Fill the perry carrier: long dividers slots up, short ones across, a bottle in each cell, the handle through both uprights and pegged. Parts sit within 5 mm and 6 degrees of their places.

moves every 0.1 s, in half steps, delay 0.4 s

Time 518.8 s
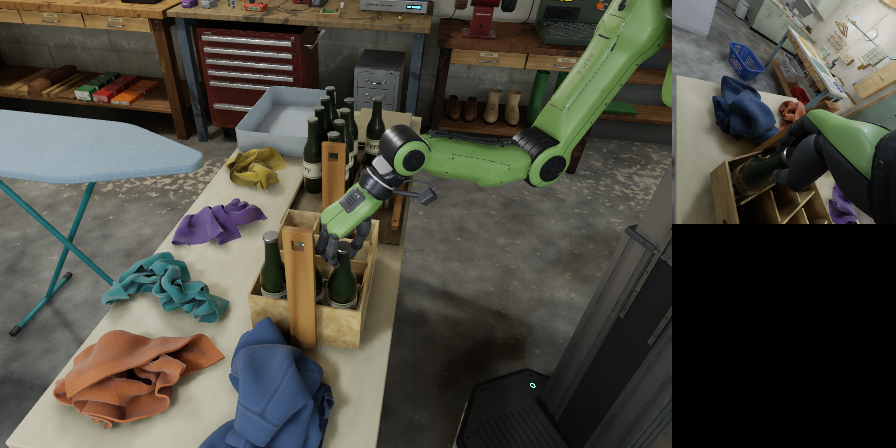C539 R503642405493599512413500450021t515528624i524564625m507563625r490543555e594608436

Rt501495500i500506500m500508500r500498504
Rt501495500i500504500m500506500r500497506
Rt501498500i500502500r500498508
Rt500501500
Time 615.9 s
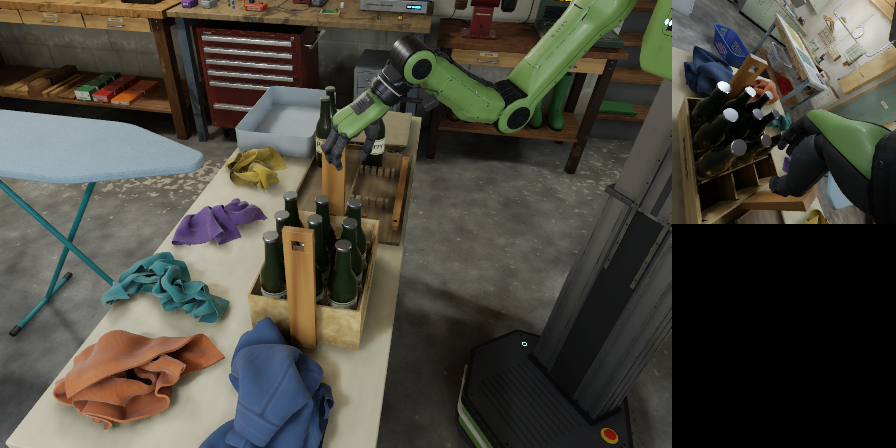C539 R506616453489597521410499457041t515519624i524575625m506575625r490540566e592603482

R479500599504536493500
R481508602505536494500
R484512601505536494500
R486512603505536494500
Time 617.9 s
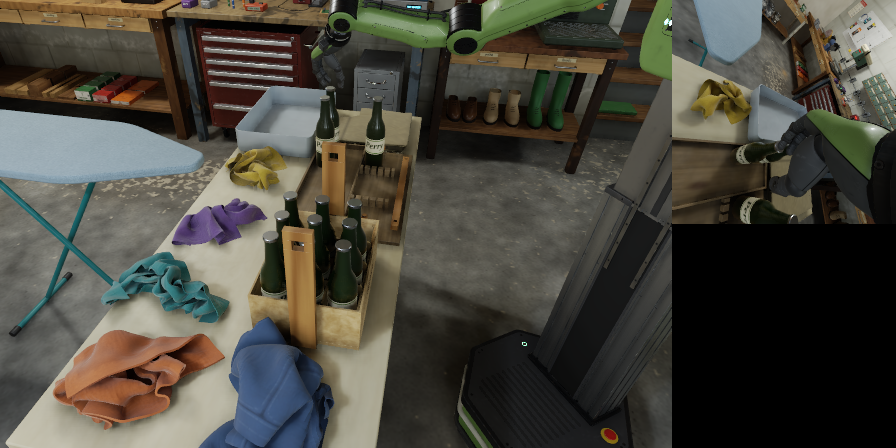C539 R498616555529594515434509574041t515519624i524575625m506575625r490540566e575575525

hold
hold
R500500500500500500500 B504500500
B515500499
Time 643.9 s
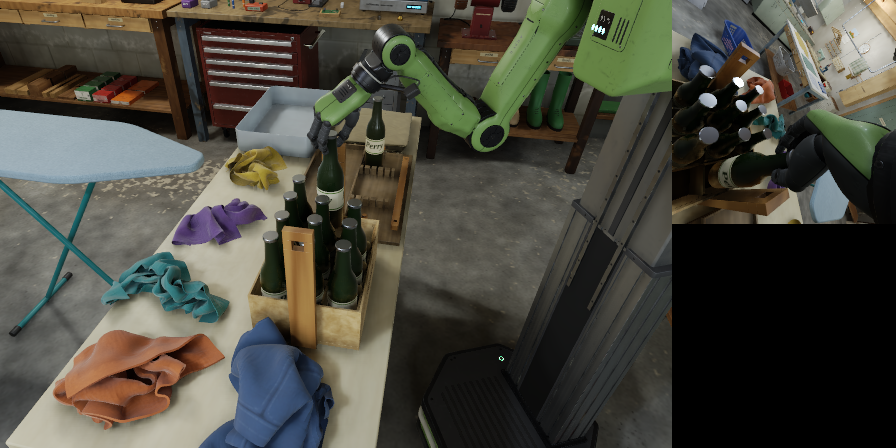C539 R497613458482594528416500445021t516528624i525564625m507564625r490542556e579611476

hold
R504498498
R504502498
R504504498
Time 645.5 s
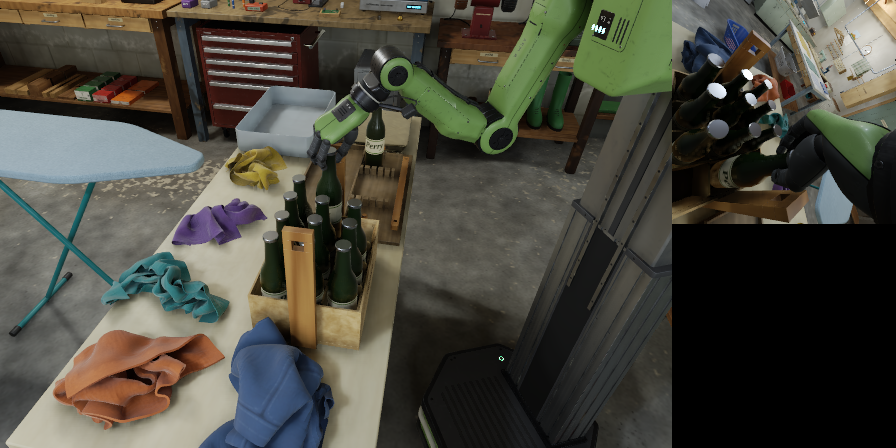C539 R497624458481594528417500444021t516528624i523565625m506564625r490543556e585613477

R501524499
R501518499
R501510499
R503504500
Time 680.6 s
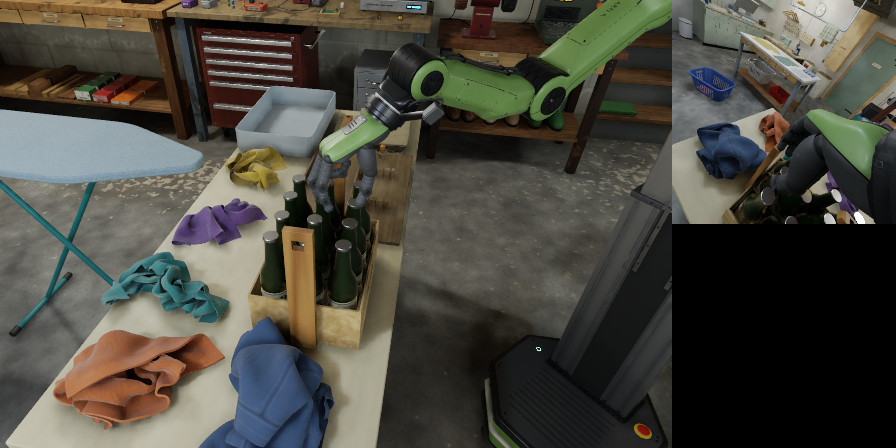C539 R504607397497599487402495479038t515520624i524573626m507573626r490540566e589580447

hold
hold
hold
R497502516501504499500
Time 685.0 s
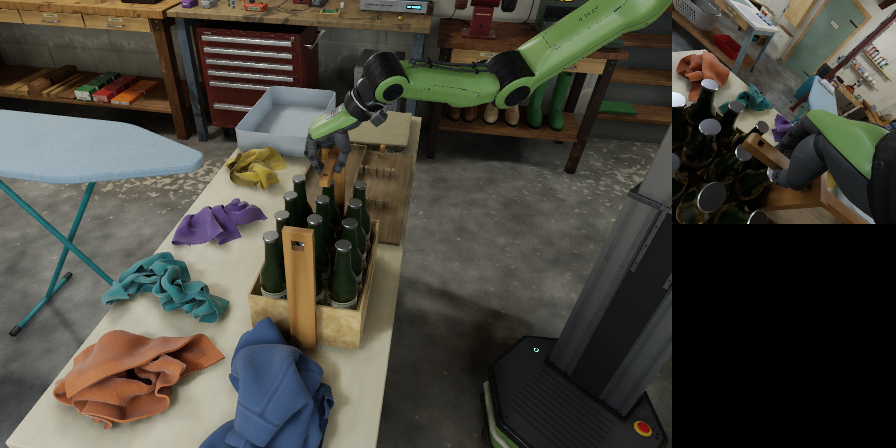C539 R496624454501600509401500516018t515529625i524562626m507562626r490540566e587586477

Rr500500497
Rt502517495r500500497
hold
Rr500500497
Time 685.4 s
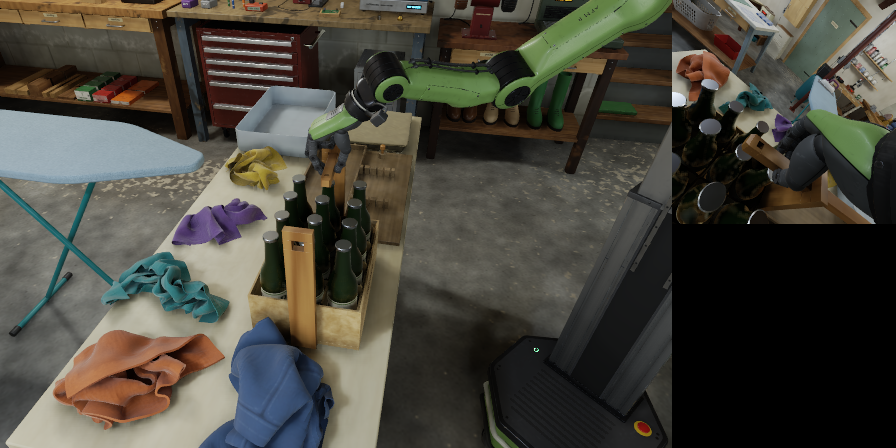C539 R496624454502600509401500516016t515529624i524560626m506561625r490540565e587586477

hold
R499500499497502500500r500501497
R497502497496504502500
R494504489493504502500
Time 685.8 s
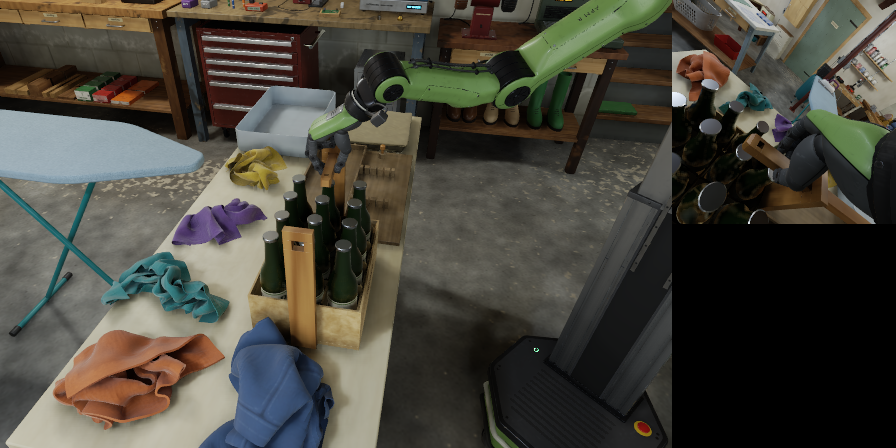C539 R496624454501600509401500516015t515530624i523560626m506560625r490540560e587586477

R490508478492504500500r500501499
R487506461487502502500
R484504446486502504500
R487502437483500504500i499490497m500493498r500501499
R487500437483500504500
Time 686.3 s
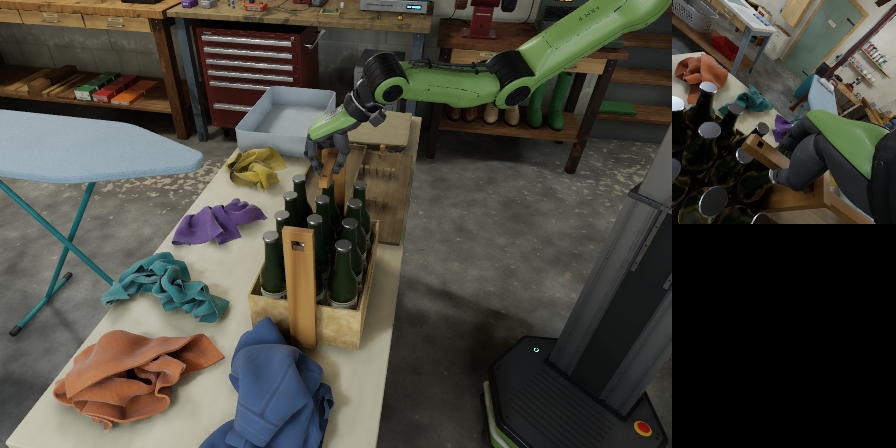C539 R495625453501600506402500518015t514530624i523560626m506560625r490541557e586586476

R487500437483500504500
R485500438483500504500
R487502437483500504500
R487500437486500504500
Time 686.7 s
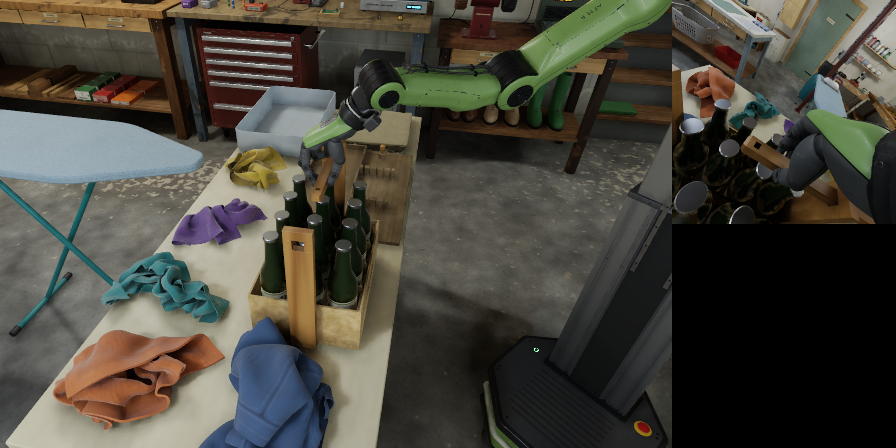C539 R492626443499600496402500520015t515530624i524560626m506560625r490542556e585584470

R490500442486500504500
R489500452489500503500
R492502464490500502500
R494500473493500502500
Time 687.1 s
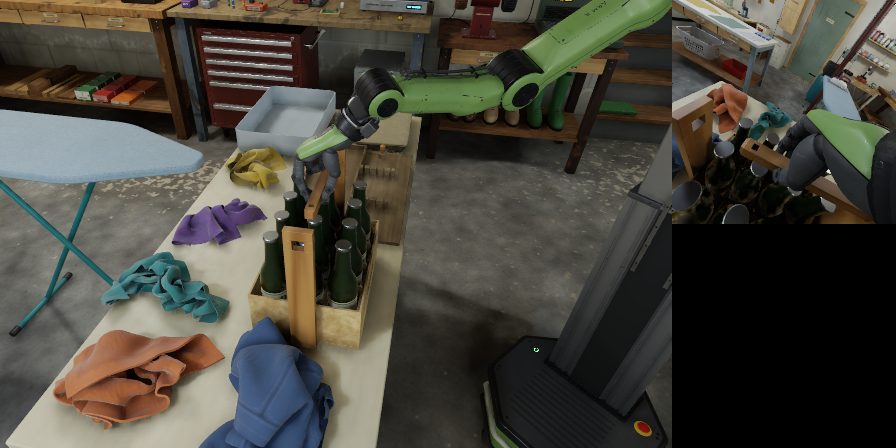C539 R490626430497599485402500520015t515530624i524560626m506560625r490543556e584581462

R498500482496500502500
R499500489
R500500494499500501500
hold
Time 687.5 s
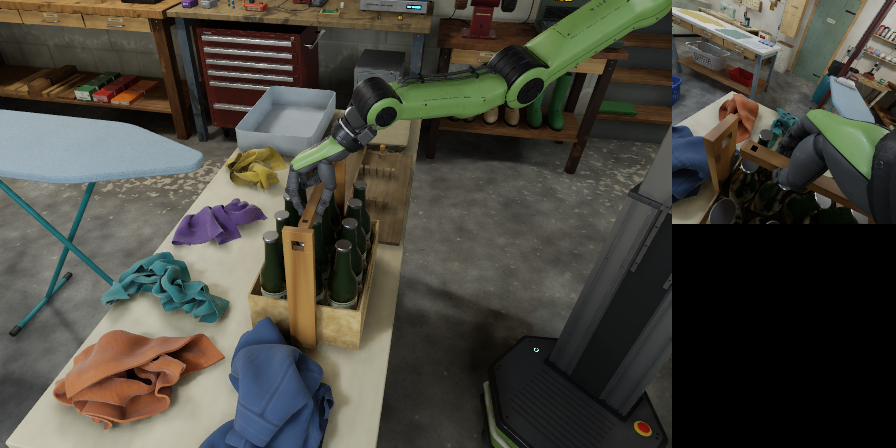C539 R488626419496597476402500520015t515530624i524560626m506560625r490543556e582577456

hold
hold
Rt500517495m500494498
R500500497
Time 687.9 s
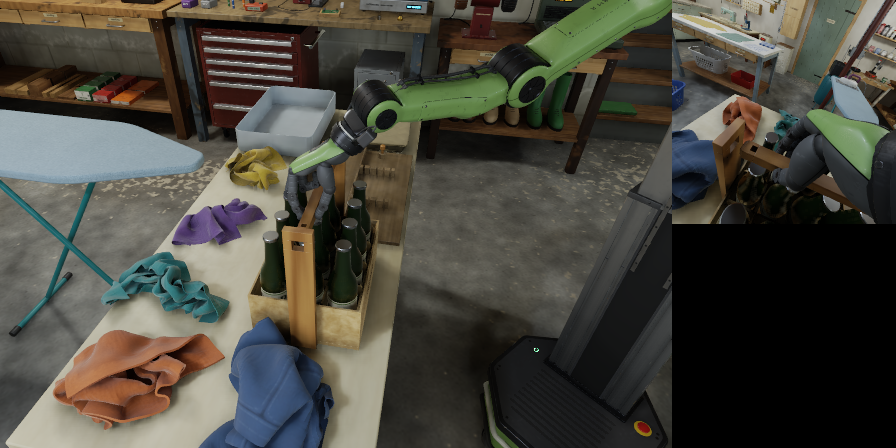C539 R487626417495597474402500519015t515530624i524560626m506560625r490543556e582576455

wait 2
R501500493499500499500
R499500489
R498500487497500500500
R498500487
R498502490
R498500490499500501500
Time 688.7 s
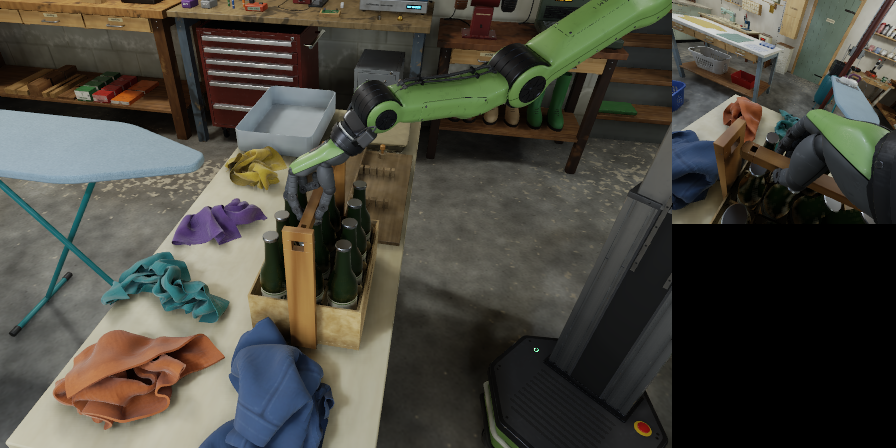C539 R488626416495596474402501520015t515530624i524560626m507560625r490543556e582576455

R500500492499500501500
R500500492497500500500
R498500490
R498500490
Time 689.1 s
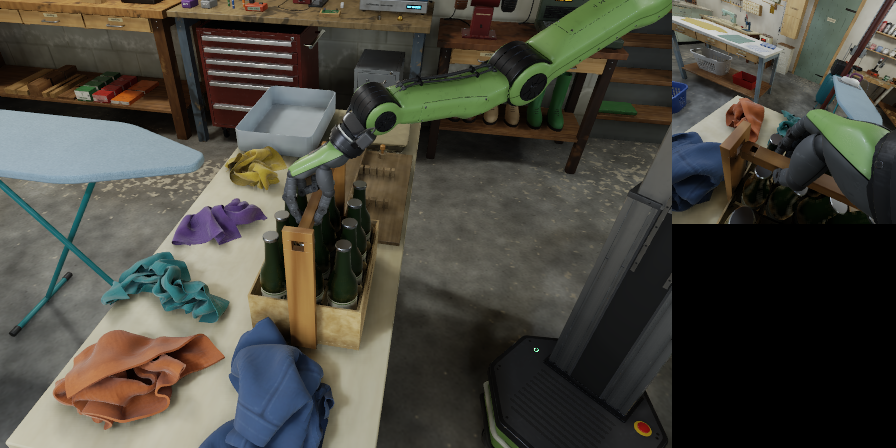C539 R487626414495596472402501519015t515530624i524560626m507560625r490543556e582575453

R498498490499500501500
R500500492499500501500
R500500492499500501500
hold
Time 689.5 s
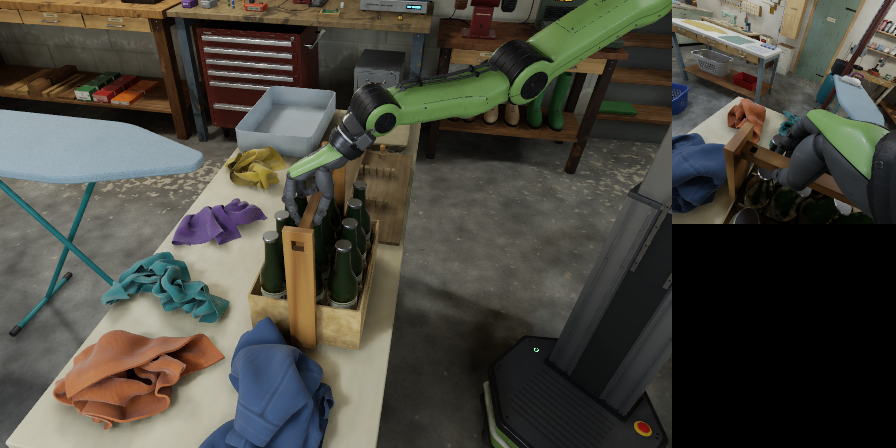C539 R487626413495596471402501519015t515530624i524560626m507560625r490543556e581574452

hold
hold
hold
R500500494497500503500
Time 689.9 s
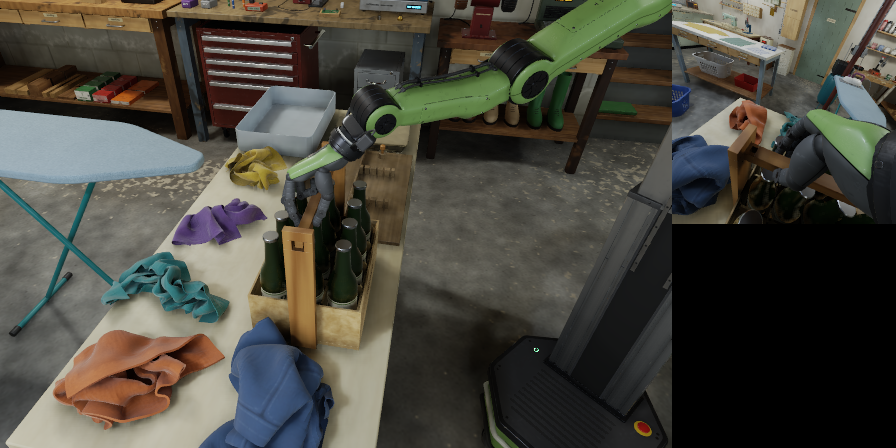C539 R487626412495595470402500519015t515530624i524560626m507560625r490543556e581573452

R500500492496500504500
R499500489495502503500
R498500487495502503500
R498500482495500503500
R496500478495500503500
R494500476493500502500
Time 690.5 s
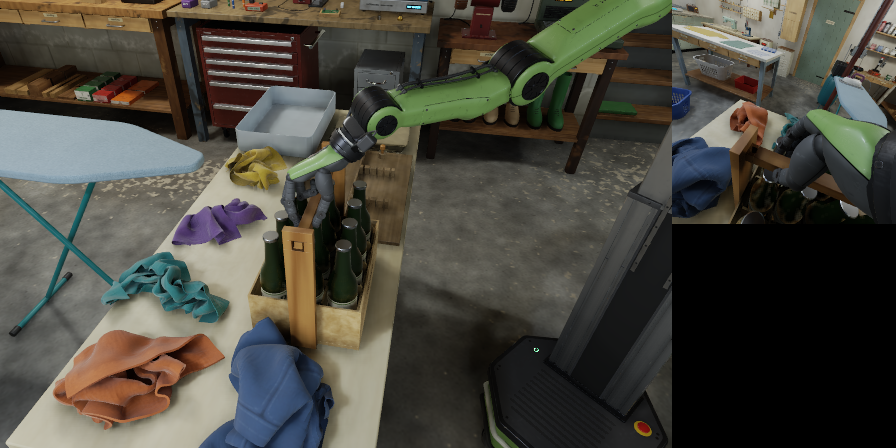C539 R486626411493595469402499519015t515530624i524560626m507560625r490543556e582574452

R495500479
R498500485496500502500t502517495i498490496
R499500489
R500500492
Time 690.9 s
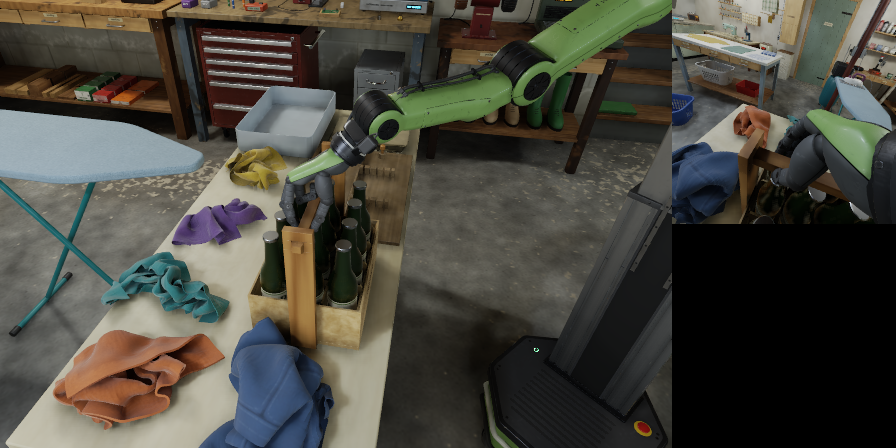C539 R486626408491593465402498520015t514530624i524560626m507560625r490543556e582573450

R498500493499500501500
hold
hold
R500500497500500500500
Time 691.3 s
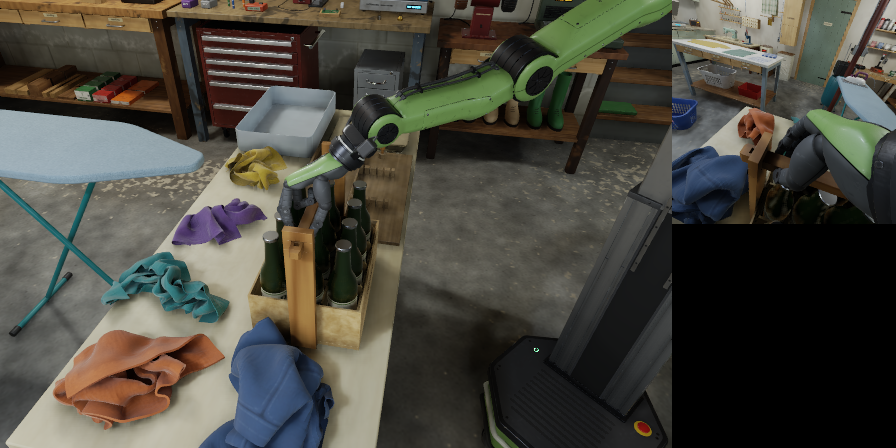C539 R485626404490592462402498520015t514530624i524560626m507560625r490543556e581570448

hold
hold
R501500499
hold
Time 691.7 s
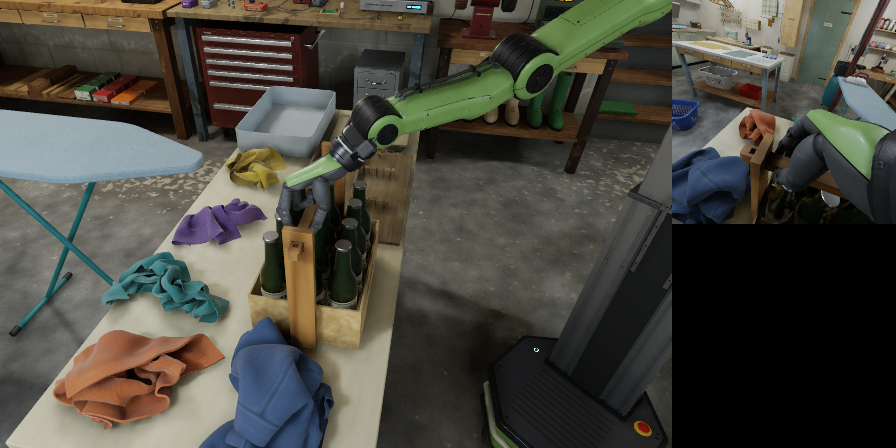C539 R485626404490592462402498520015t514530624i524560626m507560625r490543556e580570448

hold
hold
R500500500t501509498i499495498m500497499
Rt499500500i500499500m500499500
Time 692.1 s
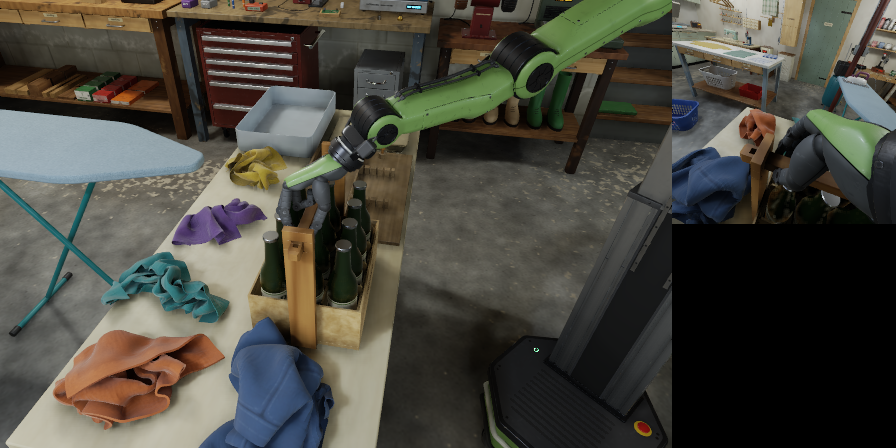C539 R485626404490592462402498520015t514530624i524560626m507560625r490543556e580569447

Rt500499500i500501500m500502500
Rt500498500i500503500m500503500
R501500499t500497500i500504500m500504500
Rt500492500i500510500m500509500r500499502
Rt500494500r500499505
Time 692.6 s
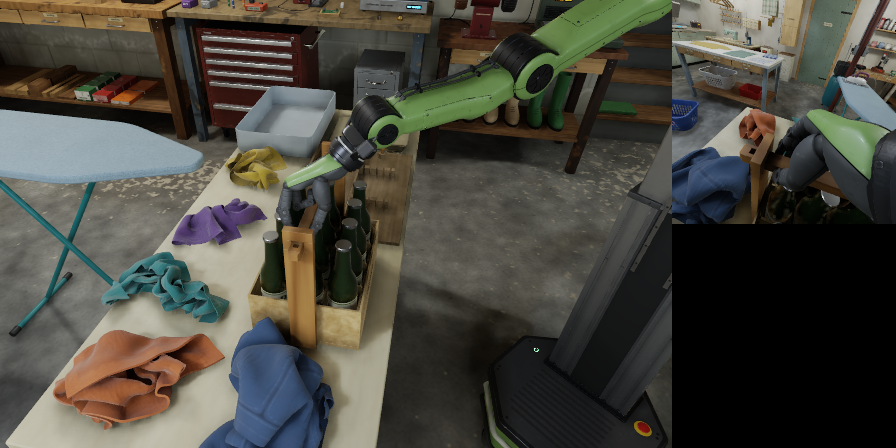C539 R485626404490592462402498520016t514529624i524560626m507560625r490543556e580570448

Rt501498500r500499505
Rr500499506
Rr500499505
R500496500r500499504
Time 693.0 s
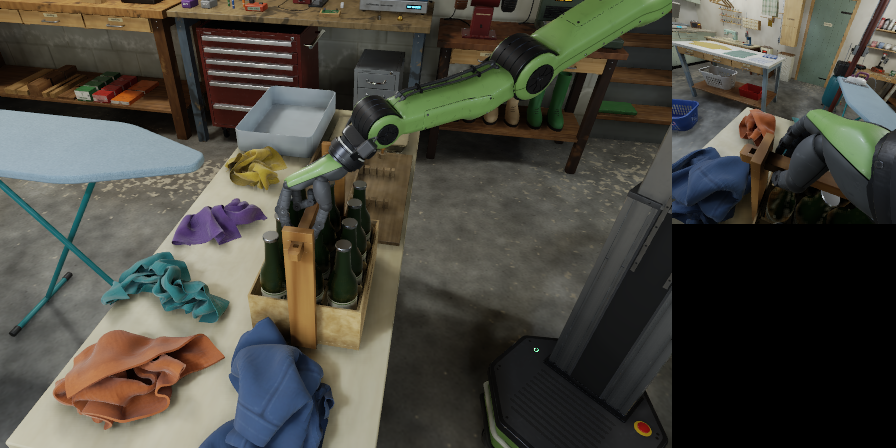C539 R485626404490592462402498520026t514525624i524566626m507566625r490543556e581570448

R500488500
R500478500501500499500
R500470500
R500466500503500500500
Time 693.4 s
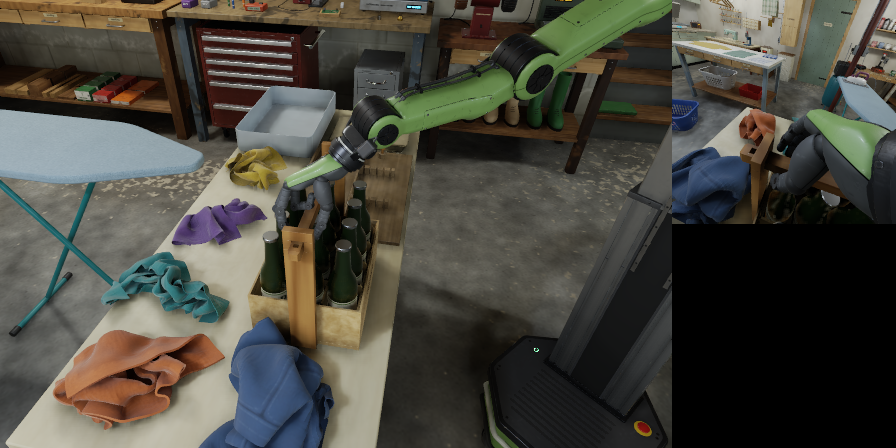C539 R485626404490592462402498520034t515522624i524571626m507571625r490541564e581570448

R501468499
R501470499
R500478500
R500486500
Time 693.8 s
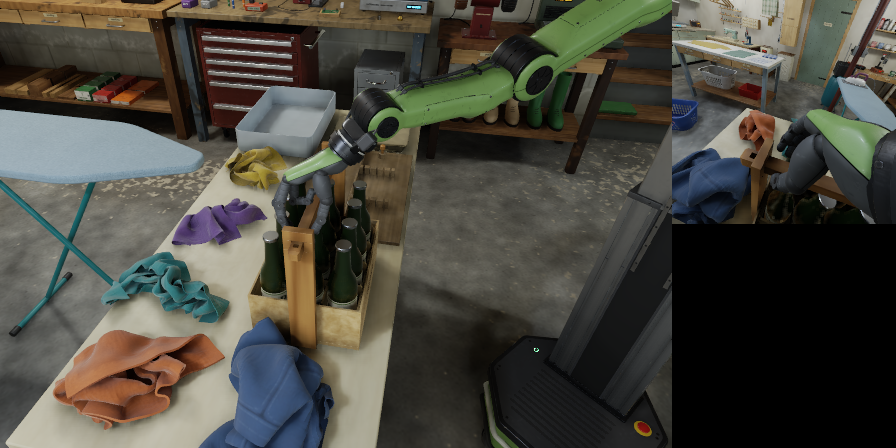C539 R485622404491592462402498520034t515523624i524571626m507571625r490540566e581570448

R500490500
hold
hold
R501500499
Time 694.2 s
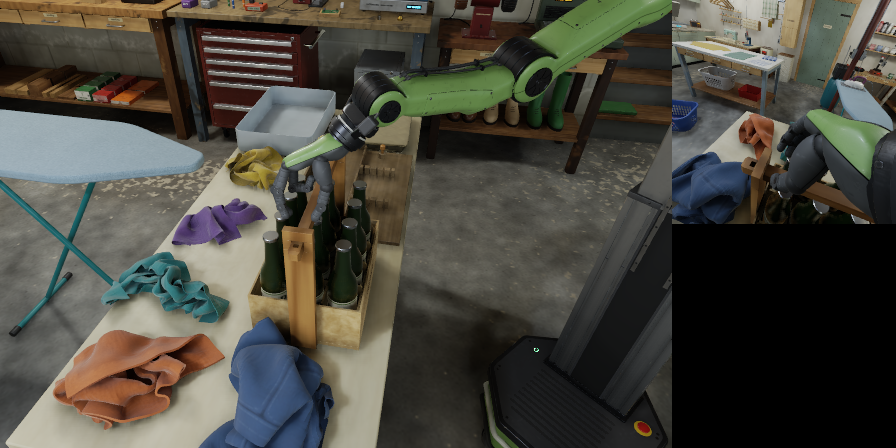C539 R485616404490592463402498520034t515523624i524571626m507571625r490540566e581571449

hold
hold
R500500500t500499500i499501500m499499500
Rt500492502i498510502m499491494
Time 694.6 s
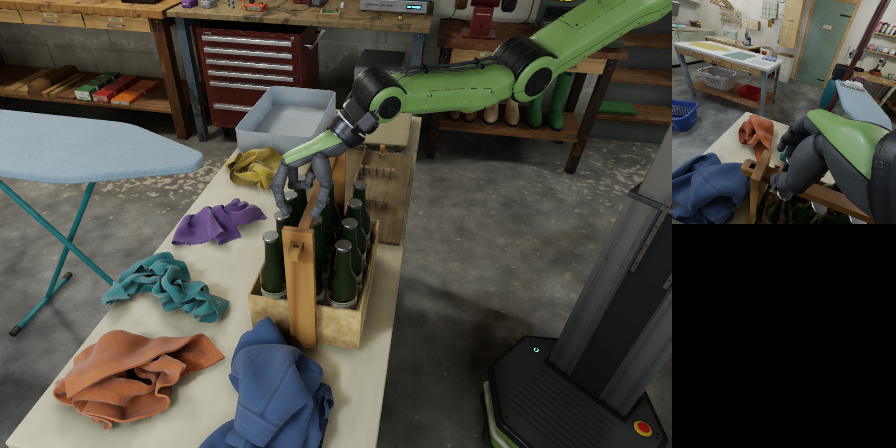C539 R485615404490592463402498520034t515523624i524571626m507571625r490540566e581571449

Rt500480501i496522501m498480479
Rt500471499i494527498m499475461
Rt500474497i494523496m501483462
Ri495513497m501494476
Rm501498491
Rm500500494
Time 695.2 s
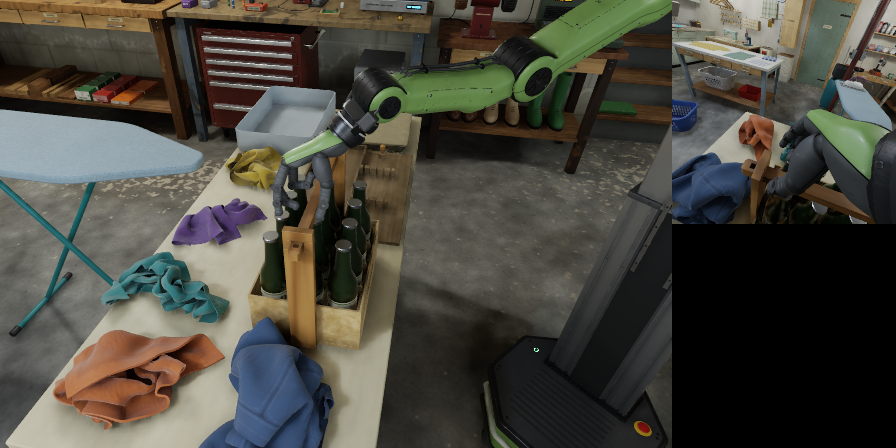C539 R485615404491592463402498520047t515509626i521588628m505555610r490540566e581571449

hold
R497498506500502500500t500513501i500492501
R491496519500504500500t500517501i500489501
R486494528500506500500t500515501i500487501
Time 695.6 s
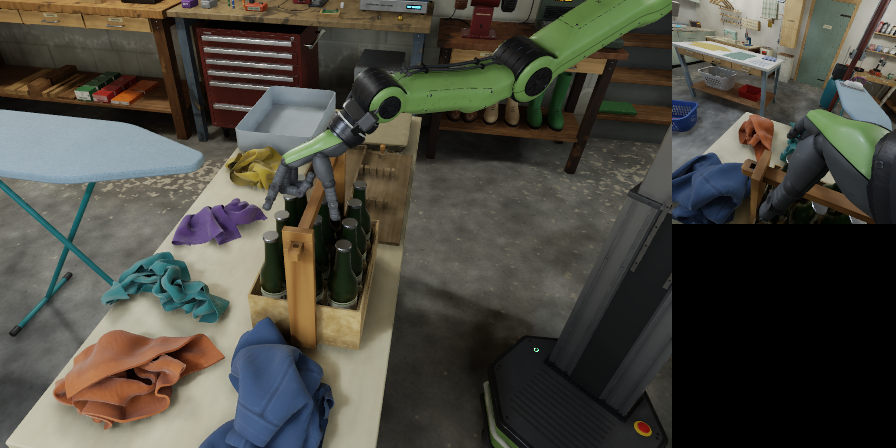C539 R485615404490592463402498520071t515488623i515606624m506543579r490540566e581571449

R486494528499508499500t500512500i500487500
R491496519t500514500i500486500
R498498509500502500500t500513500i500488500
Rt500511500i500487500
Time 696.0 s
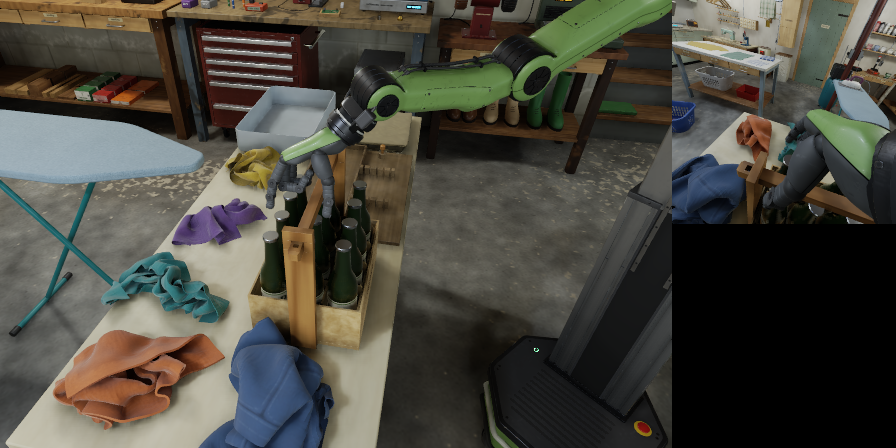C539 R484614406490593463403498522052t515502624i515596625m506543575r490540566e581571449

Rt500509500i500488500
Rt500500499i500497500m500500499
R500500500t501507499i501492499m500500497r500500498
Rt500499500i500499500m500501500r500500501
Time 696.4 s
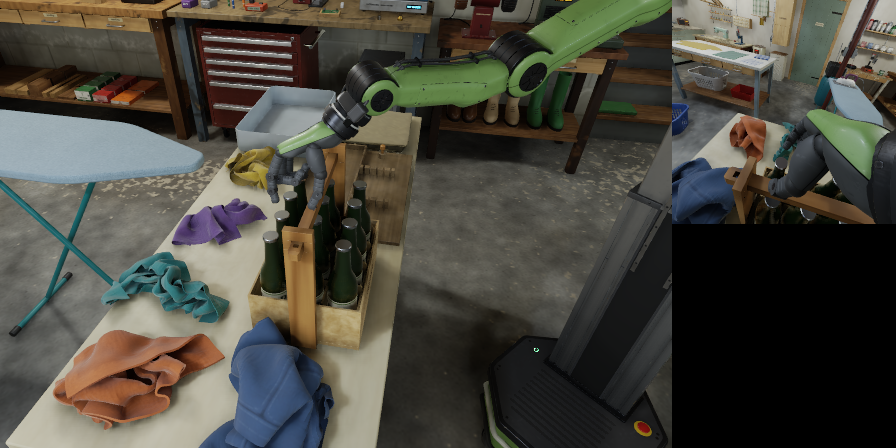C539 R482614409489592463403498525029t515517624i515579625m506543575r490540566e579570451

Rt500505499i500494499m501500500r499500500 B502500496
Rt499501501i499500501m500500502r500500501 B506500486
Rt500505499i500496499m500500501 B512500471
R496502502t500498501i500501501 B518499458
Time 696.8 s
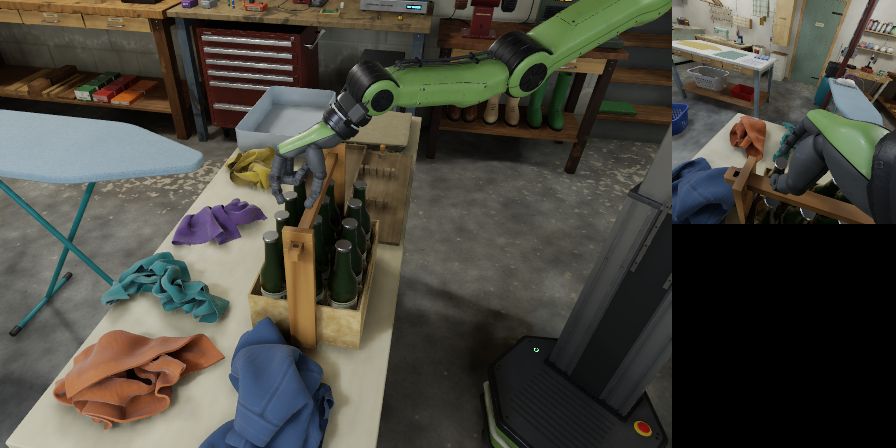C539 R482614409489592463403498525018t515524624i516569625m506543573r490540565e579570451

Rt500499500i500501500 B523499446
R496502502 B527499437
R499502501 B529498430
B532498424
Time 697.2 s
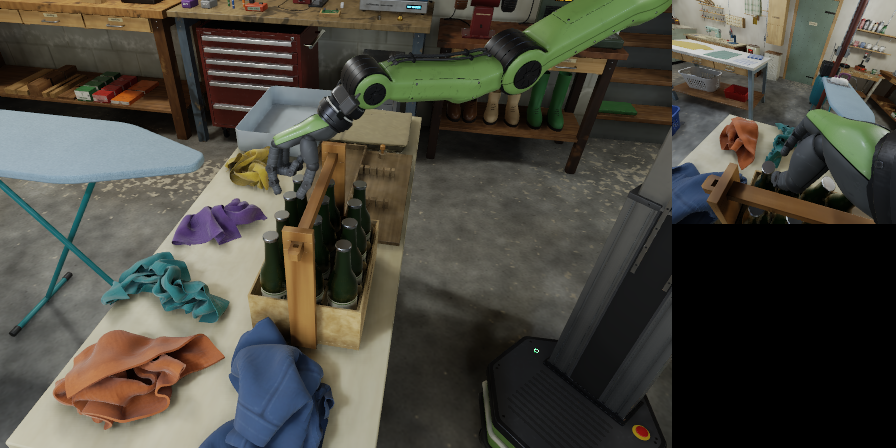C539 R478613419487592464405498531013t515527624i516567625m506543574r490540566e578570454

B532498423
B532498424
B531498426
B529498432
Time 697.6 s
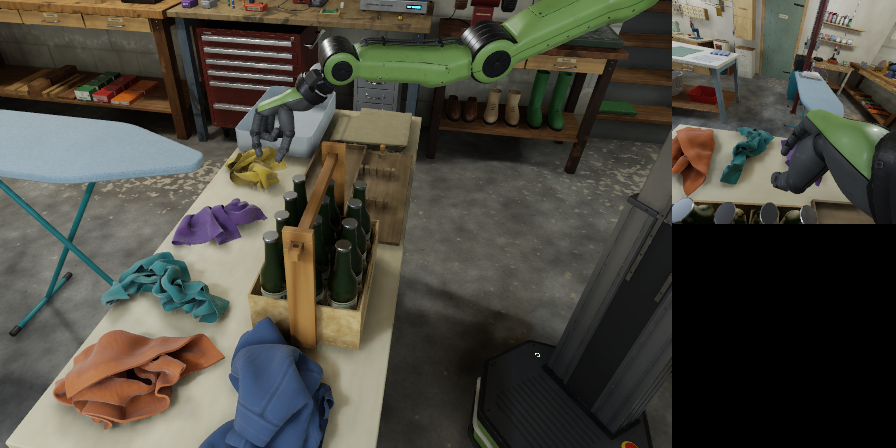C539 R465614455480593468412498548016t515525624i516569625m506543574r490540566e571570469

B526498440
B522499450
B516499462
R503498497 B510499475
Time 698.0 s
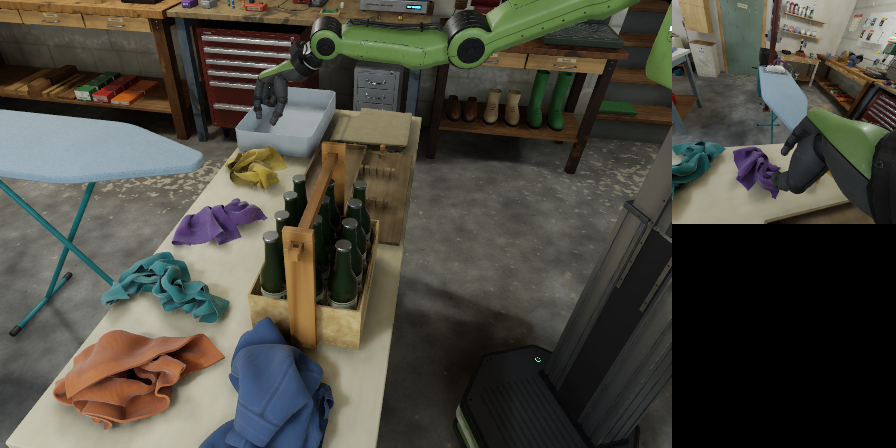C539 R460614497474593472425498566016t515525624i516569625m506543574r490540566e566570488

R504496496
R503496494
hold
hold
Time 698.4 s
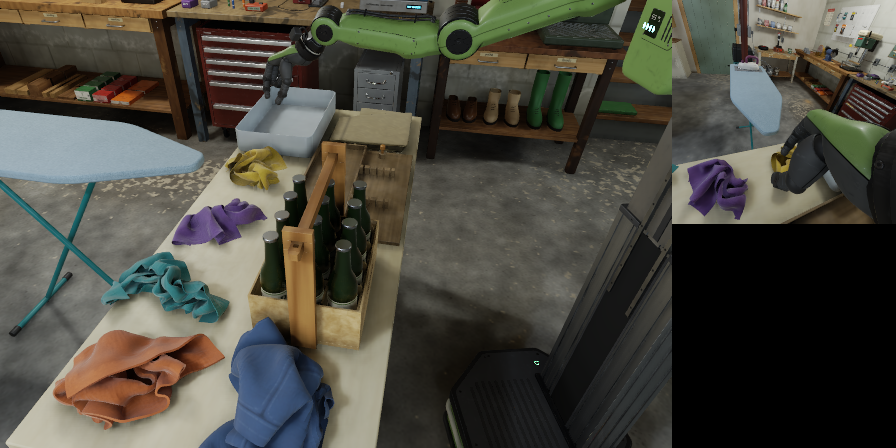C539 R461614523470593476435499576016t515525624i516569625m506543574r490540566e565570501

hold
hold
R509512511500504497500 B500500500
R521524522498506496500
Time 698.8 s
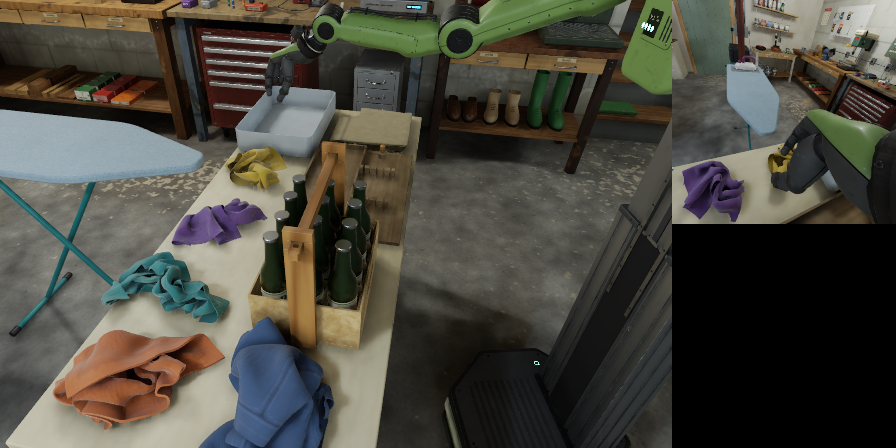C539 R462613524470592476435498576016t515525624i516569625m506543574r490540566e565570503

R536538535500510494500
R544548544500512492500
R551558554498514490500
R557560556499516489500
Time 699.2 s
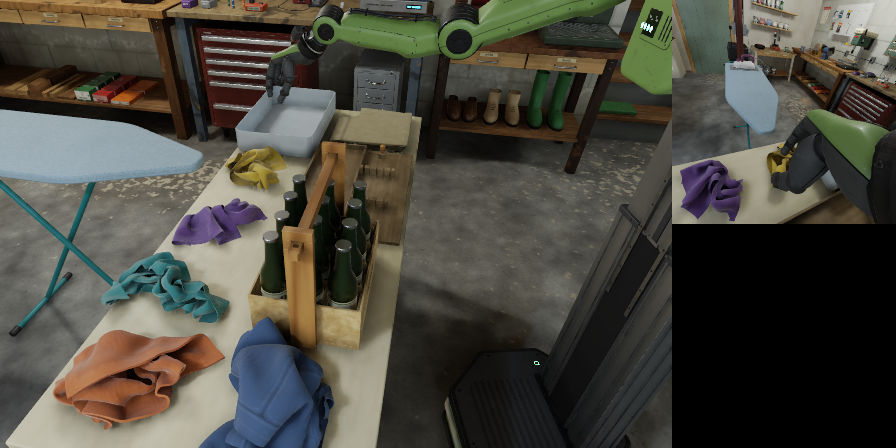C539 R463615526471593476436500577016t515525624i516569625m506543574r490540566e566570503

R563564556501516490500
R563560556501516490500
R565560556502518491500
R568558556502518491500
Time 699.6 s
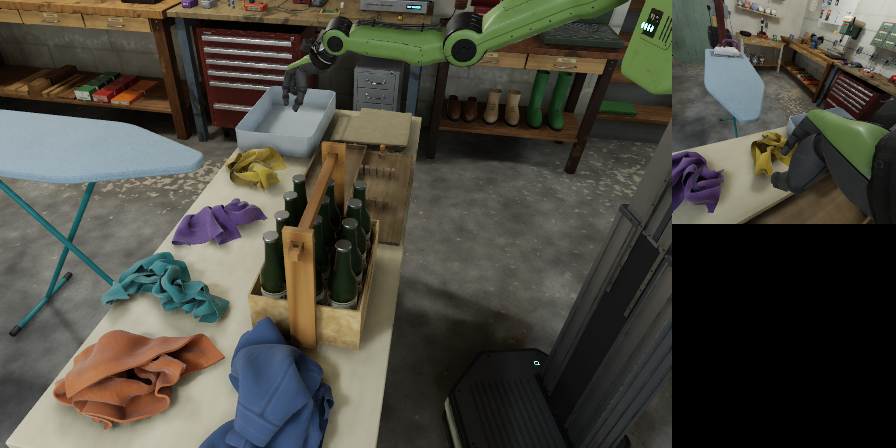C539 R472626536474594479444503583016t515525624i516569625m506543574r490540566e570575507

R570560554502516491500
R570556554504516493500
R574556553504514493500
R575554551504514493500
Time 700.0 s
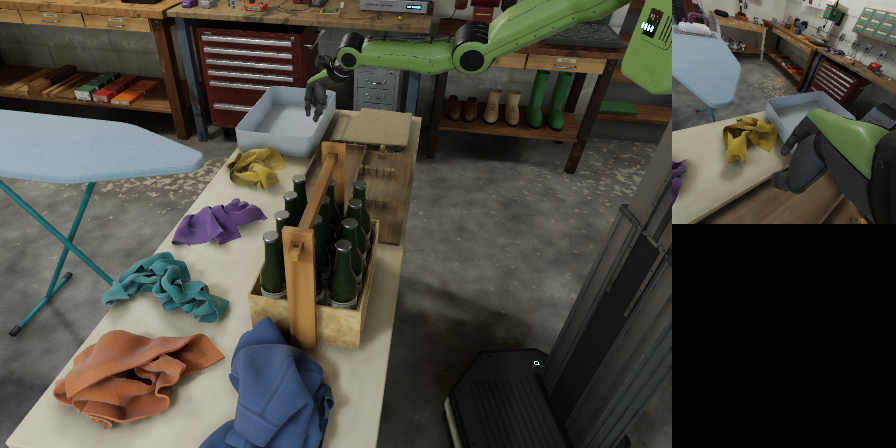C539 R486639548478596483455506589016t515525624i516569625m506543574r490540566e577582513

R575552551504514493500
R578550551504514493500
R579550549505514494500
R581548548505512494500
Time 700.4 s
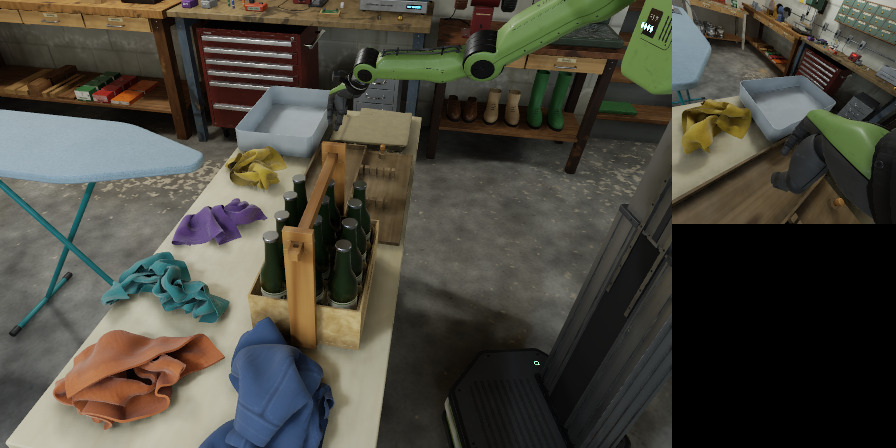C539 R500651560482598487465506594016t515525624i516569625m506543574r490540566e586587518

R582546547505512494500
R580544545504512496500
R574540540505510497500
R563532532504508498500
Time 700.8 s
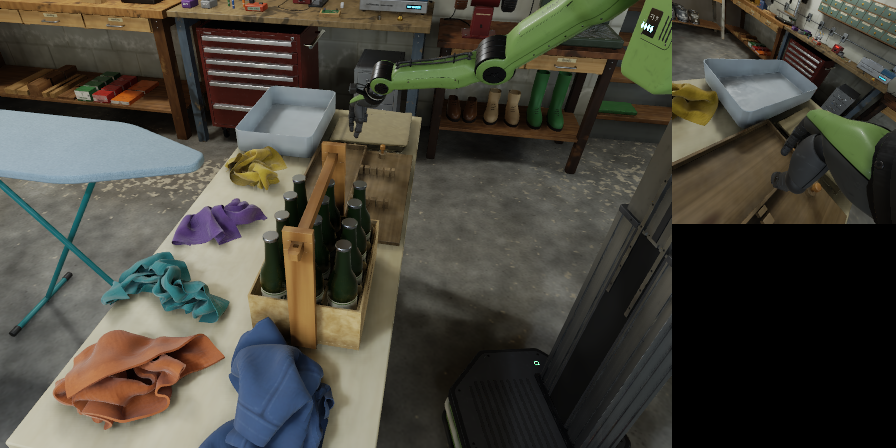C539 R516662571485599492475504597016t515525624i516569625m506543574r490540566e595591523

R548522524503506497500
R535516518503504497500
R523510510
R516506506
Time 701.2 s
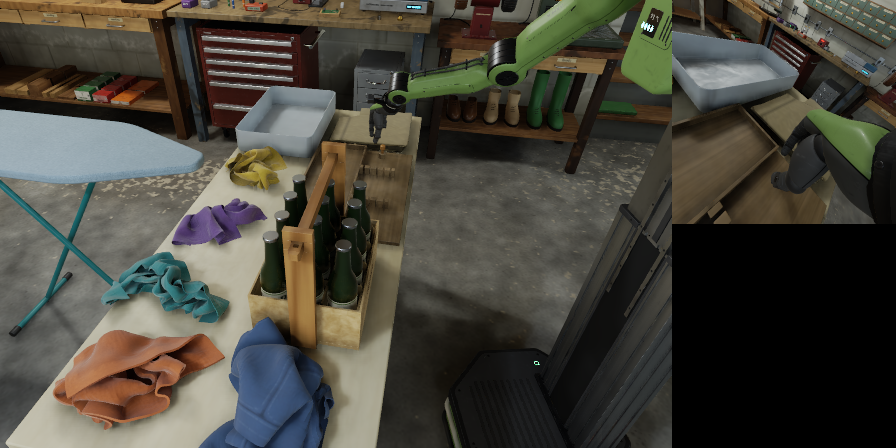C539 R532671580488599496483502598016t515525624i516569625m506543574r490540566e604594527

R506502503500502500500
R501500501
R500500500500500500500
hold
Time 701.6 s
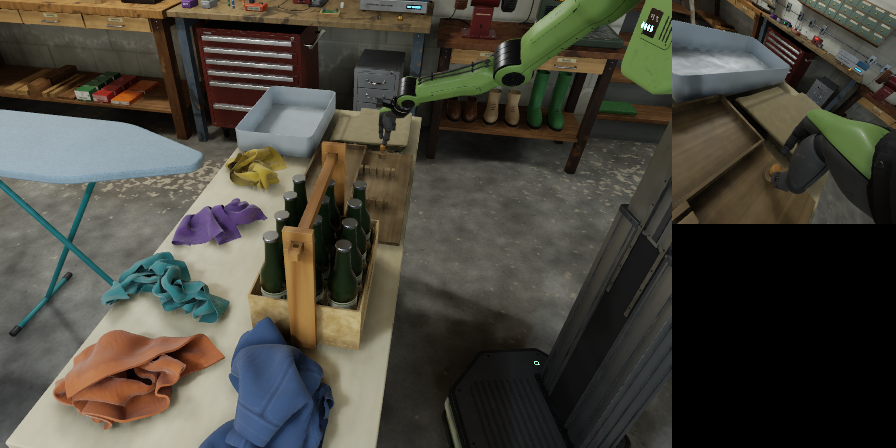C539 R539674583489599498485500599016t515525624i516569625m506543574r490540566e608595529

hold
R500502500500498500500
R500506500500496500500
R500512497500492500500
R500516497500490500500
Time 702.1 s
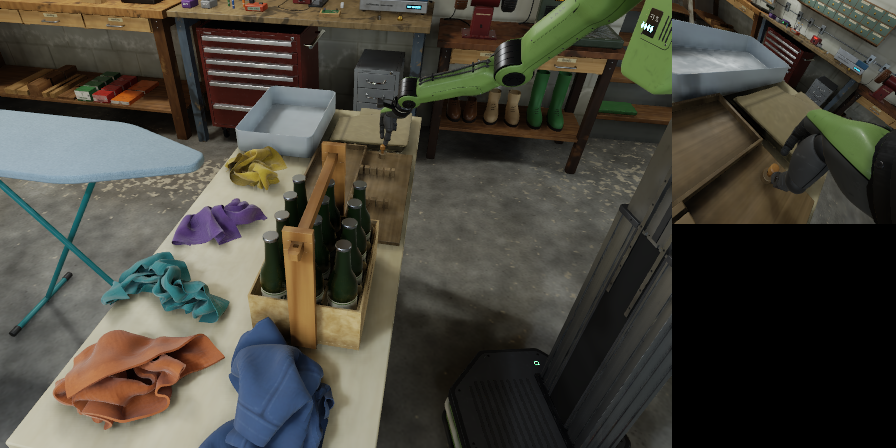C539 R539674584489599498486500599016t515525624i516569625m506543574r490540566e609595529

R499518499500490500500
R500516500500492500500
R500514500500494500500
R500512500500494500500
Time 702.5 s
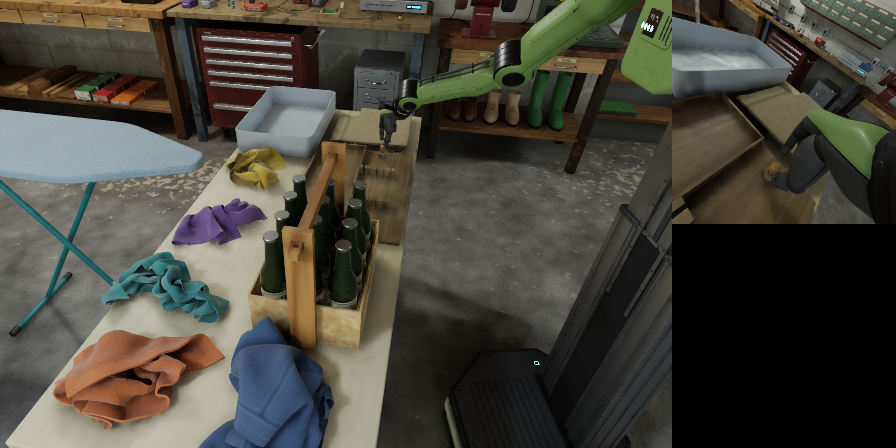C539 R540676584489599498482500598016t515525624i516569625m506543574r490540566e608595528

R500508500
R500504500500498500500
hold
hold
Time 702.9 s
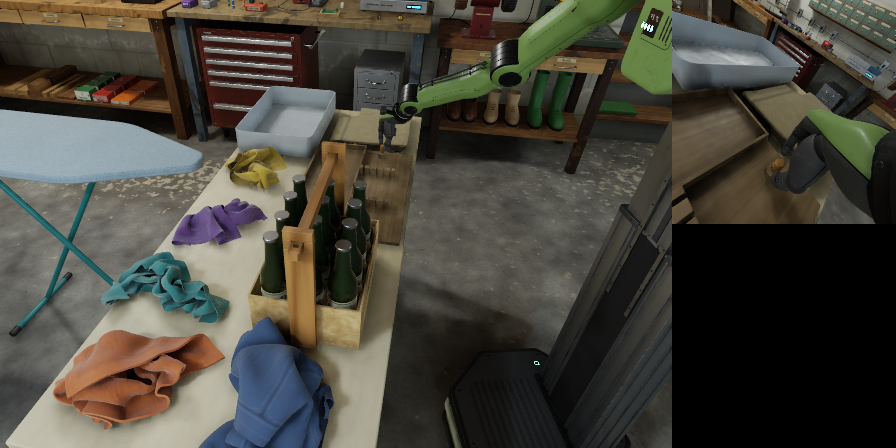C539 R539680584489599497476500597016t515525624i516569625m506543574r490540566e606595527

Rt500504500i499497500
Ri499496500
Rt500504500i500495500
Rt500504500i501495500
Ri501495500
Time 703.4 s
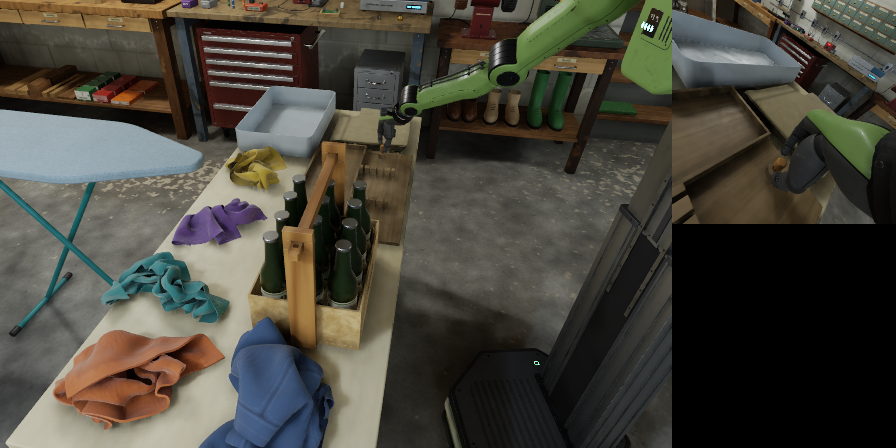C539 R539681584489599497475500597016t515525624i515569625m506543574r490540566e605595527

Rt500503500i500495500
Rt500503500i500495500
Rt500504500i500495500
Rt500502499i500497499
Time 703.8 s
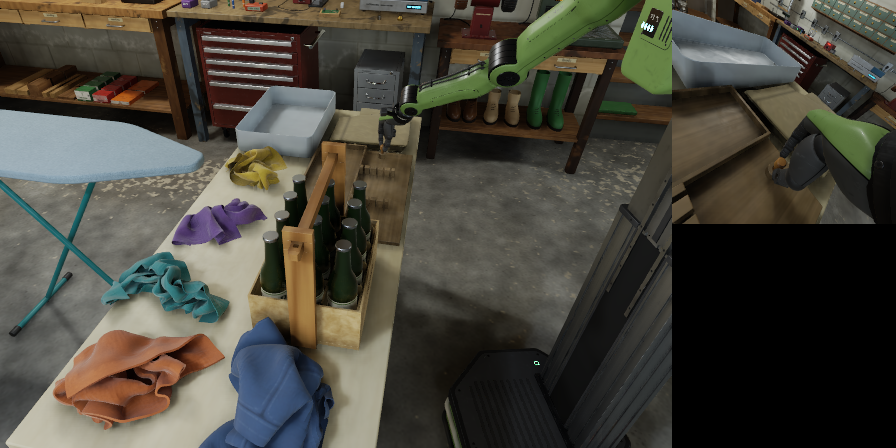C539 R539681584489599497475500597008t515530624i516563625m506543574r490540566e605595527

Rt500507498i501493497m500500498r500500498
Rt501511496i502489495m500500497r500500497
Rm500500497
Rt501511497m500500497r500500497
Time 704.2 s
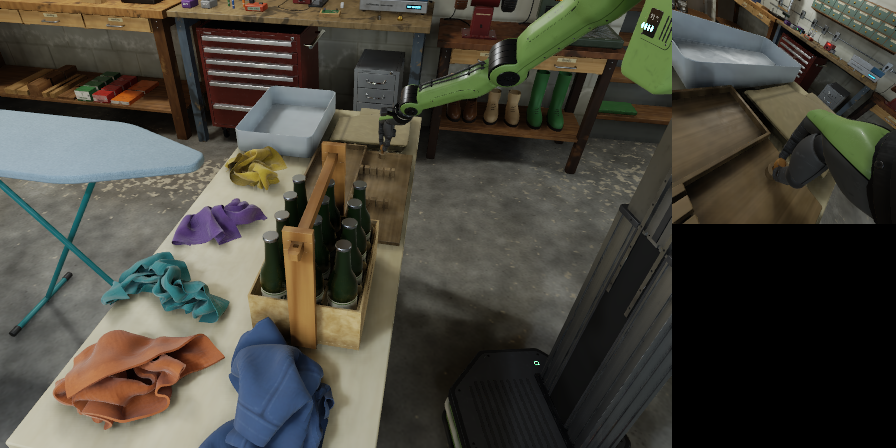C539 R539680584489599497475500597005t515532625i515560626m506543574r490540566e605595527

Ri501490497m500500497r500500497
Rm500500497
Rm500500497r500500497
hold
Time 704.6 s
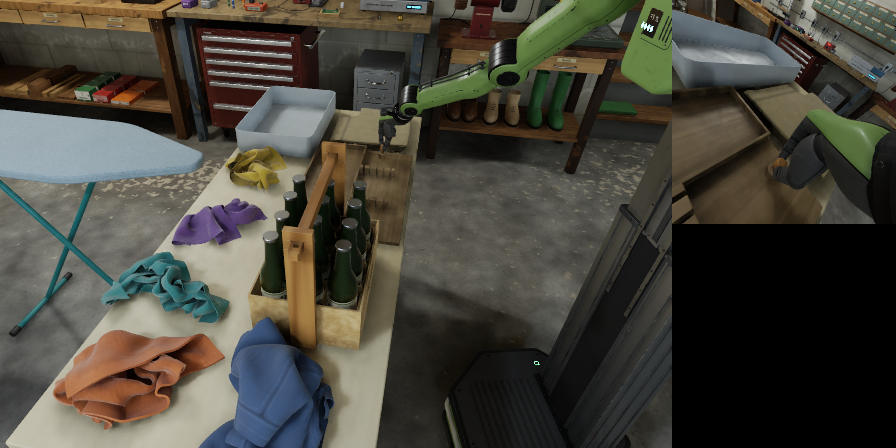C539 R539681584489599497475500597004t515532624i516558625m506544571r490540563e605595527

Ri502490497m500500497r500501497
hold
R501500501m500500497
Rm500500497r500501499
